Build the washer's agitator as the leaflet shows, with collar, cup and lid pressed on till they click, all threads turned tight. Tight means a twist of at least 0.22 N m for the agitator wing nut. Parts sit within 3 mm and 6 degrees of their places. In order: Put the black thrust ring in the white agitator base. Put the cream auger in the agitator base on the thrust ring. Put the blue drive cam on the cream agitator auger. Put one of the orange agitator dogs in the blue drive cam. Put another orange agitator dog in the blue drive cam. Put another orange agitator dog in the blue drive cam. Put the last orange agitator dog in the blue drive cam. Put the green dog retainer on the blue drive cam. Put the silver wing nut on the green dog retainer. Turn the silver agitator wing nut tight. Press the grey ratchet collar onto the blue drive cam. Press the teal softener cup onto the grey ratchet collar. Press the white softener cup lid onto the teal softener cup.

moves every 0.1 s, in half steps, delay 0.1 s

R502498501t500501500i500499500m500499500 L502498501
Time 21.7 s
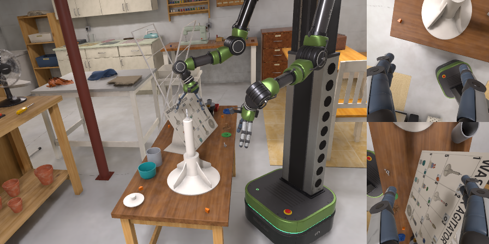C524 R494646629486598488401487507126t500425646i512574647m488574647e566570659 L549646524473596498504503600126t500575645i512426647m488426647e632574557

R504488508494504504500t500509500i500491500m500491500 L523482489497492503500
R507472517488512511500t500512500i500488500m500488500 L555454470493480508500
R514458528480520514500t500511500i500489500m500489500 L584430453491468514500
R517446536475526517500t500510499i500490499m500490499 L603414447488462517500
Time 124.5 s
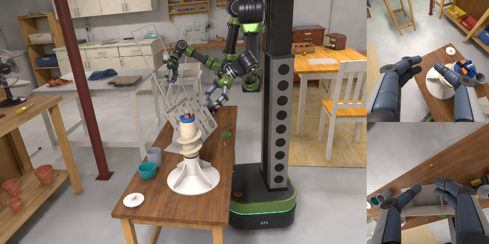C524 R464627709477597498557515581025t500478646i512520646m488520646e563615724 L518606532448564443429504571024t500521646i512480646m488481646e580616621

B510471499
B507480500
B503489500
hold
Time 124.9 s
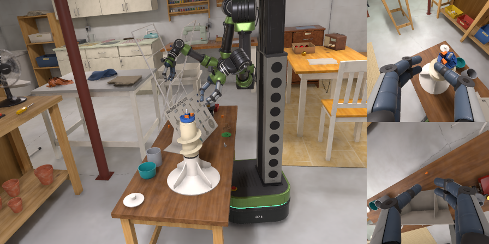C524 R460627722477597498557515581025t500478646i512520646m488520646e559615737 L514606546447564443429504571024t500521646i512480646m488481646e576616634

hold
hold
hold
hold
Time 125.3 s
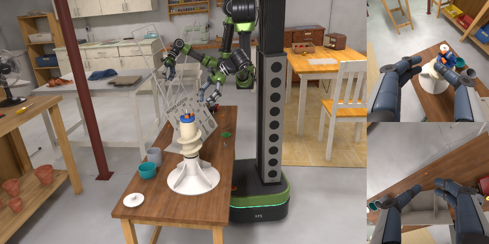C524 R460626722477597499557514581025t500478646i512520646m488520646e559615738 L514607545447564444429504571024t500521646i512480646m488481646e576616635

hold
hold
hold
R501506496
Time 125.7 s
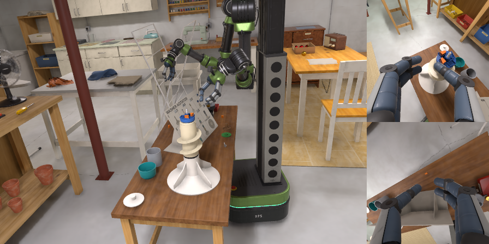C524 R460627723477597498557514581025t500478646i512520646m488520646e559615738 L513607546447564444429504571024t500521646i512480646m488481646e576616635

R494540485501496496500
R486582472501492492500
R483616464501490490500
R485634465502490488500
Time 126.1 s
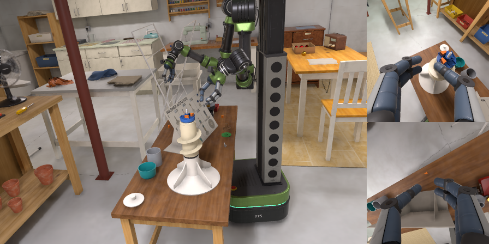C524 R459631721479598499556513582025t500478646i512520646m488520646e559615738 L514607546447564444429504571024t500521646i512480646m488481646e576616635

R488640468502490488500
R490642469500490487500
R490642469500490487500
R491644471500492487500
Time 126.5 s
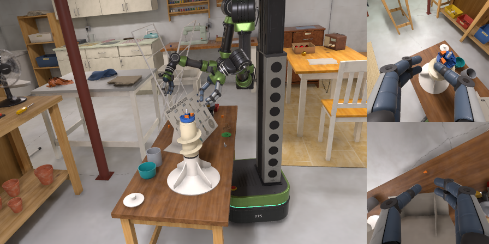C524 R456653715486599499552508585025t500478646i512520646m488520646e558615737 L513607546447564444429504571024t500521646i512480646m488481646e576616635

R491644471502492488500
R491644471502492488500
R491636471502490488500
R492626474501492490500
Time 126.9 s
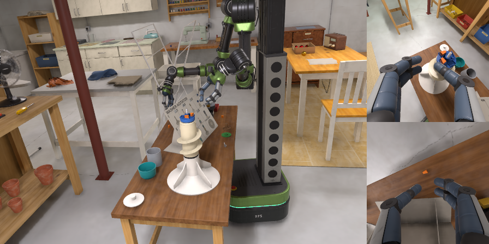C524 R455676711494600499548504587025t500478646i512520646m488520646e552614736 L513607546447564444429504571024t500521646i512480646m488481646e576616635

R495602479501494492500
R497576484500496494500
R499544491
hold
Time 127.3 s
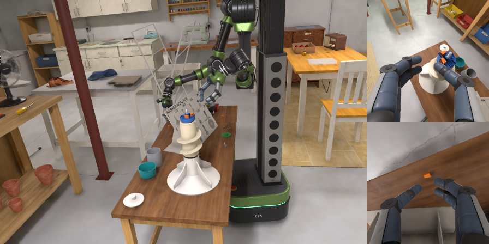C524 R453694707500600500545500589025t500478646i512520646m488520646e543611734 L513607546447564444429504571024t500521646i512480646m488481646e576616635

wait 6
R500498500
hold
hold
hold
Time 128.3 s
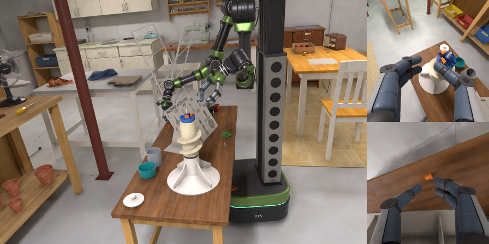C524 R453696706500600500545500589025t500478646i512520646m488520646e541610733 L513607546447564444429504571024t500521646i512480646m488481646e576616635

R501520503
R503542503500498500500
R503554503
R503550503
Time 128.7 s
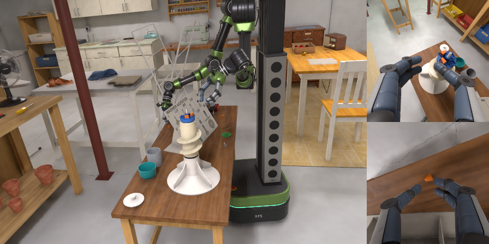C524 R453700706500600500544500590025t500478646i512520646m488520646e540609733 L514607546447564444429504571024t500521646i512480646m488481646e576616635

R501538503
R502528501
R502516501
hold
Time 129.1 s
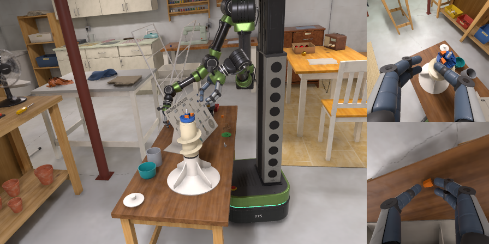C524 R453706707500600500544500590025t500478646i512520646m488520646e535607733 L513607546447564444429504571024t500521646i512480646m488481646e576616635

hold
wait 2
Rt500505500i500497501
hold
Rt500505500
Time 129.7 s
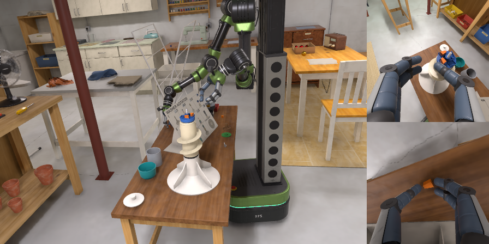C524 R453707706500600500544500590024t500479646i512520647m488520646e535607733 L513607546447564444429504571024t500521646i512480646m488481646e576616635

Ri500497501
Ri500497500
Ri500496500
Ri500495499
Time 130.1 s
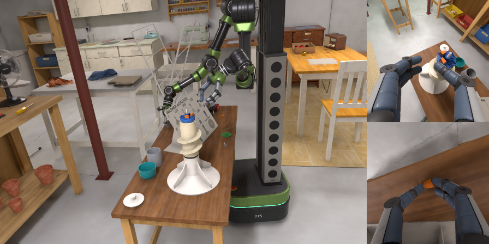C524 R453707706500600500544500590017t500484646i512516648m488520646e535607733 L513607546447564444429504571024t500521646i512480646m488481646e576616635

hold
Ri500495499
Rt500502499
Rt500503499i500495499
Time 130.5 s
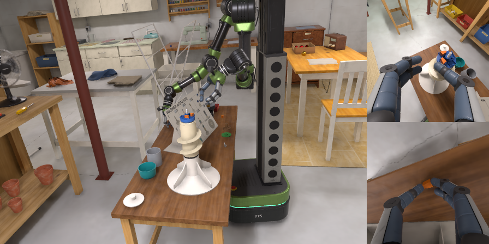C524 R453707706500600500544500590017t500483646i512514647m488520646e535607733 L513607546447564444429504571024t500521646i512480646m488481646e576616635

Rt500504499i500495499
Ri500494498
Rt500505499
R502496501
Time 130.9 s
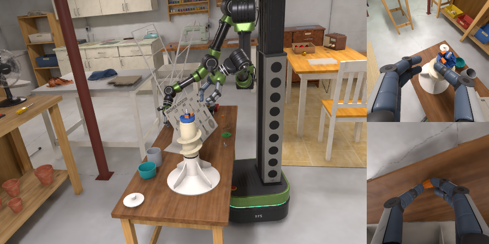C524 R453707706500600500544500590016t500484646i512513648m488520646e535607733 L513607546447564444429504571024t500521646i512480646m488481646e576616635

R499474496500496500500
R498446489499492502500
R493414472499484502500
R490392456499476502500
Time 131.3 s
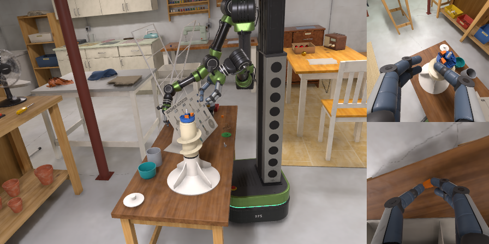C524 R453702705500600500542500591015t500485646i512514648m488520646e536608733 L513607546447564444429504571024t500521646i512480646m488481646e576616635

R487378445500468500500
R485372440500466500500
R484370437499464502500
R484370437499464502500
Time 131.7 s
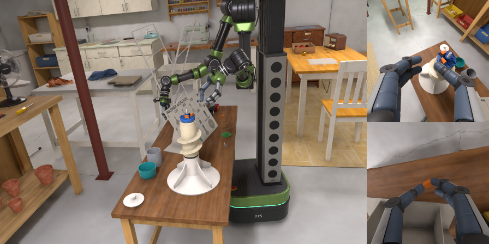C524 R451684697499600499526501596015t500485646i512514648m488520646e539609731 L514607546447564444429504571024t500521646i512480646m488481646e576616635

R485370438499464502500
R485370438500464500500
R485370438500464500500
R485370438500464500500
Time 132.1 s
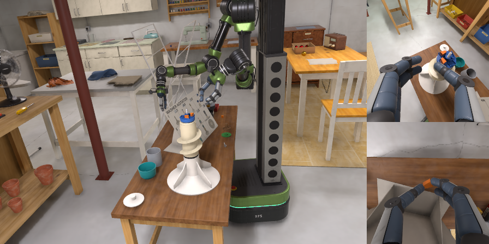C524 R448664687498600499507501600015t500485646i512514648m488520646e535607728 L513607546447564444429504571024t500521646i512480646m488481646e576616635

R485370438500464500500
R485370440497464501500
R485370440497464501500
R485370438497462501500
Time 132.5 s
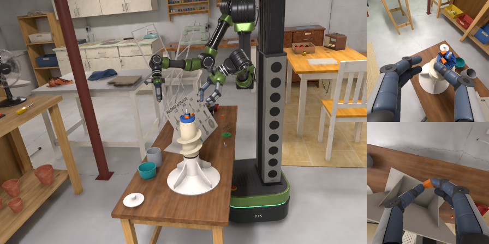C524 R445644677497600498488501599015t500485646i512514648m488520646e527602723 L513607546447564444429504571024t500521646i512480646m488481646e576616635

R485370438500462500500
R485370438500464500500
R485368440500464500500
R486374442499466502500
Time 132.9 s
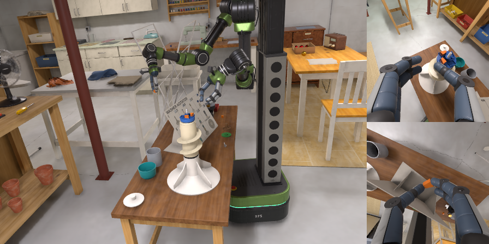C524 R443624667497600498468501595015t500485646i512514648m488520646e518594716 L513607546447564444429504571024t500521646i512480646m488481646e576616635

R491408459499474502500
R498446476
R501478492
hold
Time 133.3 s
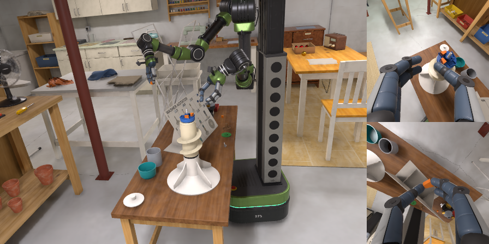C524 R441610660497600497456501590015t500485646i512514648m488520646e510585710 L513607545447564444429504571024t500521646i512480646m488481646e576616635

hold
hold
B500501501
B497506509
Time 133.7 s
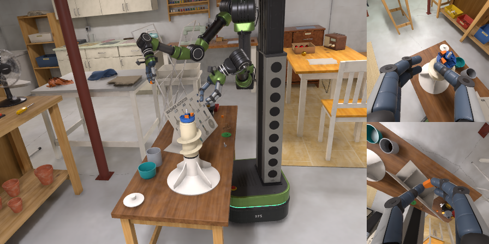C524 R441610660497600497455501589015t500485646i512514648m488520646e510584710 L513607546447564444429504571024t500521646i512480646m488481646e576616635

B490515523
B483526540
B477536554
B472542565
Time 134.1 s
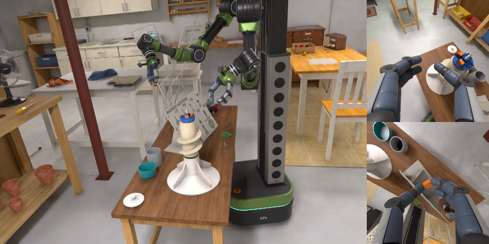C524 R447610642498600496448502586015t500485646i512514648m488520646e512584699 L529606534452564439424505565024t500521646i512480646m488481646e582616628

B470545570
B470545570
B472542565
B476536556
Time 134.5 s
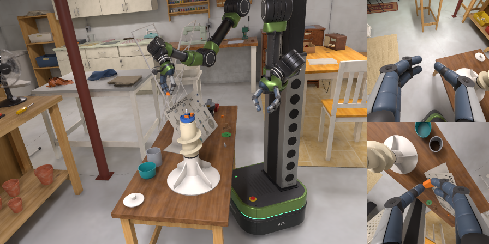C524 R473610593498600497432501574015t500485646i512514648m488520646e523584665 L574607503465564432413504548024t500521646i512480646m488481646e605616609

B482528543
B489517527
B496507511
hold
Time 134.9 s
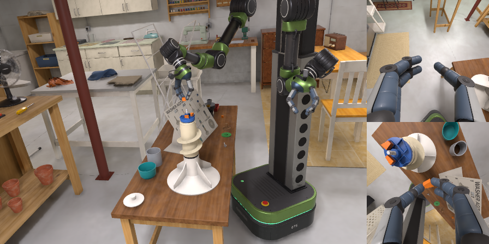C524 R490610571498600496425501566015t500485646i512514648m488520646e533584644 L601607492472564428408504539024t500521646i512480646m488481646e623616599

hold
hold
R510496497500500500500
R510496497
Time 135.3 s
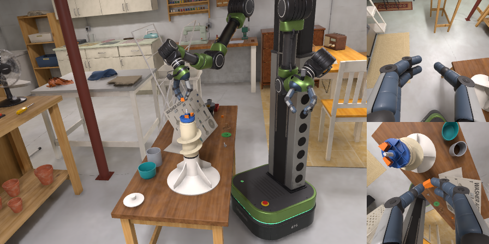C524 R488610572499600496425502566015t500485646i512514648m488520646e533584643 L599606493473564428408504539024t500521646i512480646m488481646e623616599

hold
hold
hold
hold
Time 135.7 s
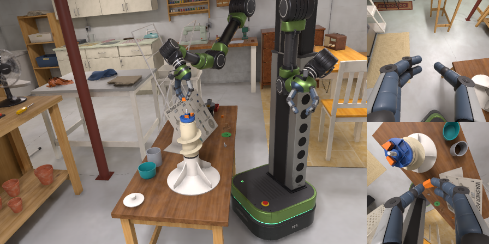C524 R489610571498600496425501566015t500485646i512514648m488520646e534584643 L600607492473564428408504539024t500521646i512480646m488481646e623616599

hold
hold
R514498471502490501500
R523500440504482501500
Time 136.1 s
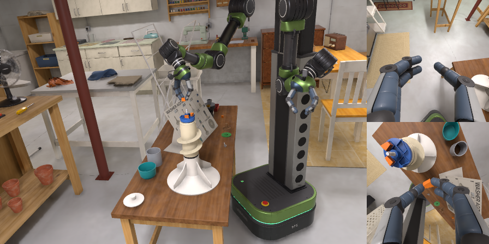C524 R489610571499600496425502566015t500485646i512514648m488520646e534584643 L600607493473564428408504539024t500521646i512480646m488481646e623616599

R523506415506474502500
R517514408506474502500
R510516423504476501500
R507514443502482501500
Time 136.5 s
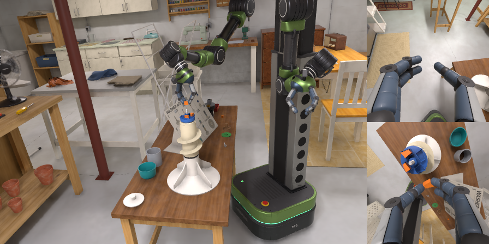C524 R492611559498600499417499556015t500485646i512514648m488520646e533576635 L600607493473564428408504539024t500521646i512480646m488481646e623616599

R505508468
hold
hold
R501498503499500502500
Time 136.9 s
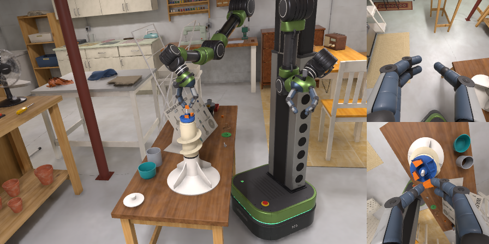C524 R493613553498600500414499551015t500485646i512514648m488520646e532568629 L600607493473564428408504539024t500521646i512480646m488481646e623616599

hold
hold
R502514501499496502500
R502530501499492502500
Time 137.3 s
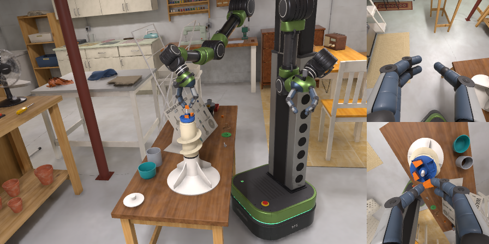C524 R493613553498600500414498551015t500485646i512514648m488520646e532568629 L600607493473564428408504539024t500521646i512480646m488481646e623616599

R502536501
R501530503500494500500
R501522503
R501518503
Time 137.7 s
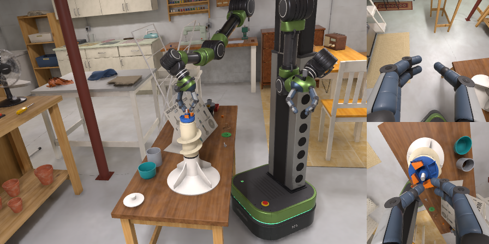C524 R493618552497600500412498547015t500485646i512514648m488520646e532568629 L600607493473564428408504539024t500521646i512480646m488481646e623616599

hold
hold
hold
hold
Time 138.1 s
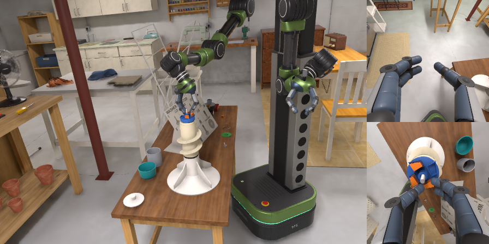C524 R492620552497600500412498547015t500485646i512514648m488520646e532568629 L600607493473564428408504539024t500521646i512480646m488481646e623616599

hold
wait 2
R502498505
hold
hold
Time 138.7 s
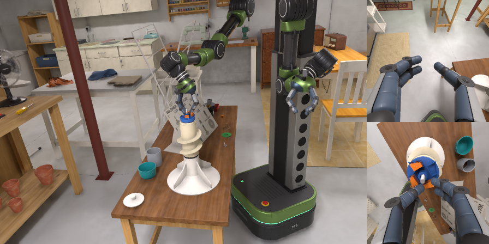C524 R492620552497600500412498547015t500485646i512514648m488520646e532568629 L600607493473564428408504539024t500521646i512480646m488481646e623616599

hold
Rt500496500i500504500
Rt500497499i500503500
Rt500497499
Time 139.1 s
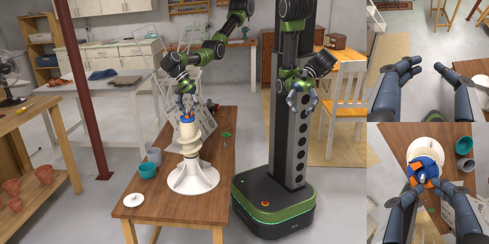C524 R493620553497600500412498547016t500484646i512515648m488520646e532568629 L600607493473564428408504539024t500521646i512480646m488481646e623616599

Rt500496500i500503500
Rt500498500i500502499
Ri500502499
hold
Rt500501500
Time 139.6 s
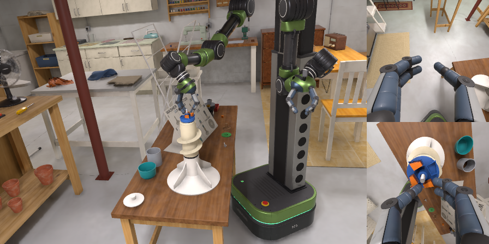C524 R493620553497600500412498547022t500480645i512518647m488520646e532568629 L600607493473564428408504539024t500521646i512480646m488481646e623616599

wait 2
R501468504
R498440512499502502500
R486430540494504511500
R475442574487508521500
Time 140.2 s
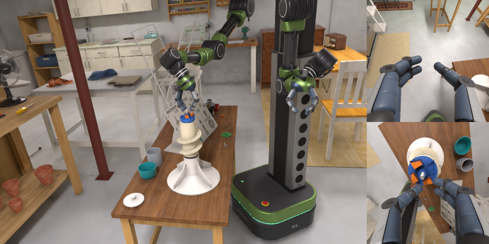C524 R492615553497600499412498547021t500481645i512519647m488520646e532568629 L600607493473564428408504539024t500521646i512480646m488481646e623616599

R459470606483510530500
R446494625481512536500
R441516636484508541500
R438530637488504542500
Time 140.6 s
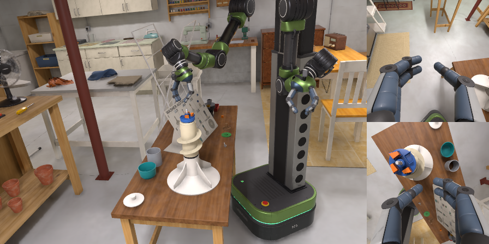C524 R485611568481598491416489552021t500481645i512519647m488520646e535582640 L600607493473564428408504539024t500521646i512480646m488481646e623616599

R442538639494498542500
R446540640498494542500
R449538641501490540500
R451534644503488539500
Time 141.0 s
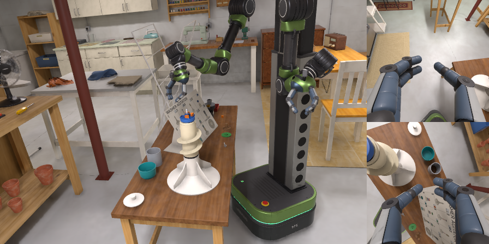C524 R475616589460590486419473553021t500481645i512519647m488520646e541597656 L600607493473564428408504539024t500521646i512480646m488481646e623616599

R452530644506486538500
R454526647509484535500
R456522648510482533500
R458520646510482531500
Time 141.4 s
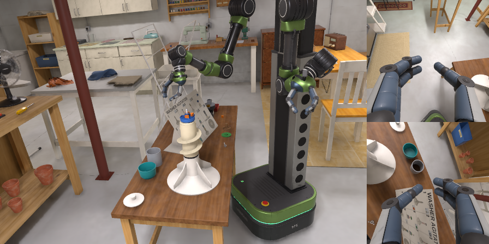C524 R466621611444581483423456545021t500481645i512519647m488520646e548606669 L600607493473564428408504539024t500521646i512480646m488481646e623616599

R469514616511486525500
R482508572
R493502533504496508500
hold
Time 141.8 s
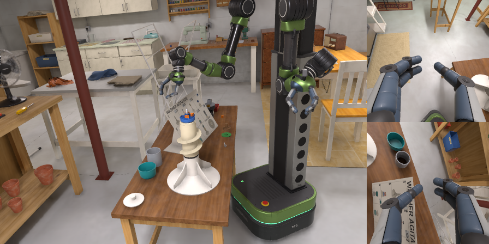C524 R461623628435574482426444537021t500481645i512519647m488520646e553610678 L600607493473564428408504539024t500521646i512480646m488481646e623616599

hold
hold
hold
B502503495
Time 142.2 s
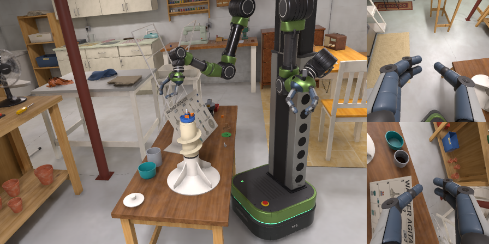C524 R460623628435574482426444537021t500481645i512519647m488520646e553610679 L599607493473564428408504539024t500521646i512480646m488481646e623616599

R502498501 B506510485
B513519471
B519528457
B525535444
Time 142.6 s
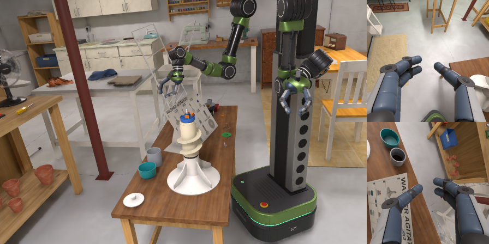C524 R458623633434574486428444541021t500481645i512519647m488520646e553610677 L590606489468563429410504544024t500521646i512480646m488481646e620616594

B529541435
B533545428
B535547424
B536548422
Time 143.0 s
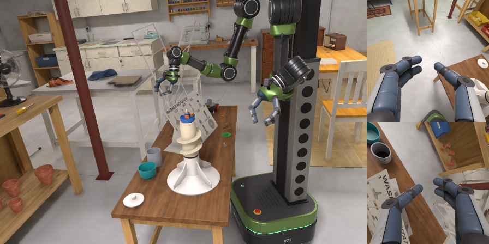C524 R452623642433574499438444554021t500481645i512519647m488520646e554610670 L553607477456564437420504560024t500521646i512480646m488481646e605616576

B535547424
B532544428
B529540436
B524534446
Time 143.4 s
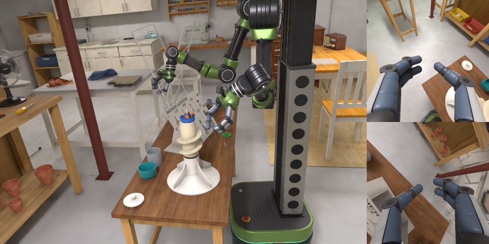C524 R447623656434574514451444566021t500481645i512519647m488520646e553610661 L510607473443564448435504576024t500521646i512480646m488481646e582616559

B519527457
B512518470
B506509485
hold
